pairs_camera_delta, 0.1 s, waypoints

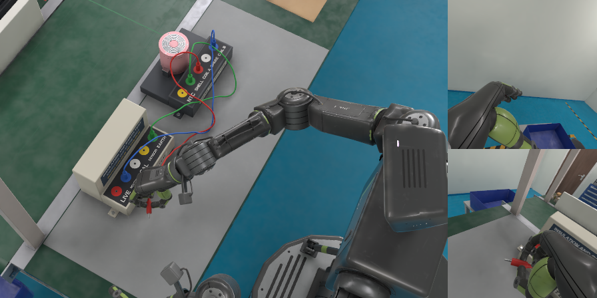R -190 145 1544, -15 65 75, -99 -14 -7, 1, tips 18 35 106, 21 56 108, 7 45 63, -10 43 56, -22 42 51. L -217 297 1048, -81 -8 57, 41 -78 47, 96, tips 15 12 123, 21 -106 124, 4 -106 125, -13 -107 122, -28 -104 102. Base. Camera 1546, 3 -43 -90

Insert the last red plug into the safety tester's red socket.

R: position x=-5 y=-9 z=-7 rotation rx=+8.3 ry=-3.6 rz=-1.5 grip=-1 thumb thumb_x=+2 thumb_y=+13 thumb_z=-7 index index_x=+0 index_y=-12 index_z=-7 middle middle_x=+0 middle_y=+0 middle_z=+0 ring ring_x=+0 ring_y=+0 ring_z=+0 little little_x=+1 little_y=-1 little_z=+1 | L: position x=+0 y=+0 z=+0 rotation rx=+0.0 ry=-0.1 rz=+0.0 | base forward=+0 left=+0 turn_left=+0.0
